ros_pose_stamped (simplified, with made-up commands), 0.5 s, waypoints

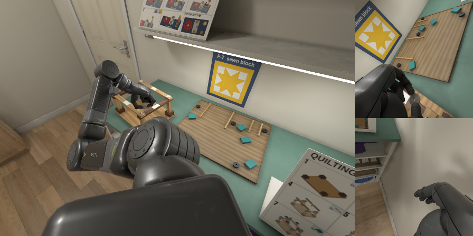R 277 -376 204, -25 4 -97, 95 -16 -26, 96, tips 15 -12 123, 21 106 124, 4 106 125, -13 107 122, -28 104 102. L -45 626 183, 4 1 -100, -100 -9 -4, 8, tips 18 -31 107, 18 -62 108, 7 -45 64, -10 -42 57, -22 -41 52. Base. Head 79 44. Camera 4 81 621, 14 71 -69, 98 -19 0
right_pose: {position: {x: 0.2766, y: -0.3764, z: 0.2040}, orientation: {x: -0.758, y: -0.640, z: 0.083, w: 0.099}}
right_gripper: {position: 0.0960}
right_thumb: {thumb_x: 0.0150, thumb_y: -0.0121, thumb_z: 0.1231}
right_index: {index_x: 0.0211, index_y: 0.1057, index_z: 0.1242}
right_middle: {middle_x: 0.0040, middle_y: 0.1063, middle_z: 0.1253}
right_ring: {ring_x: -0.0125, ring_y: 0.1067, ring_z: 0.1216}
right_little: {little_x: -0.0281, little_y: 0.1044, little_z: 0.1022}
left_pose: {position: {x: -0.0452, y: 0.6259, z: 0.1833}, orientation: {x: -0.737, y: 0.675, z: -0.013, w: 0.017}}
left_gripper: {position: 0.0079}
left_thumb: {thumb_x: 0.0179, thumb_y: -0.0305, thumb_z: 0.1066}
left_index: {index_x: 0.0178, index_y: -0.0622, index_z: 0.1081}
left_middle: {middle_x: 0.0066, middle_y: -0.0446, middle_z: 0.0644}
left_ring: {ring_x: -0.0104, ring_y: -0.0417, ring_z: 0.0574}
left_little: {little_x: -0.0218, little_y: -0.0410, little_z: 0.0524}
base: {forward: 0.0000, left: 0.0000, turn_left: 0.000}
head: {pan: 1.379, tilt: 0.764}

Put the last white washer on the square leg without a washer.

right_pose: {position: {x: 0.2768, y: -0.3765, z: 0.2039}, orientation: {x: -0.758, y: -0.640, z: 0.083, w: 0.099}}
left_pose: {position: {x: -0.0719, y: 0.6309, z: 0.1646}, orientation: {x: -0.742, y: 0.671, z: 0.002, w: 0.002}}
left_gripper: {position: 0.0000}
left_thumb: {thumb_x: 0.0180, thumb_y: -0.0340, thumb_z: 0.1046}
left_index: {index_x: 0.0188, index_y: -0.0579, index_z: 0.1061}
left_middle: {middle_x: 0.0066, middle_y: -0.0441, middle_z: 0.0651}
left_ring: {ring_x: -0.0106, ring_y: -0.0419, ring_z: 0.0571}
left_little: {little_x: -0.0212, little_y: -0.0406, little_z: 0.0528}
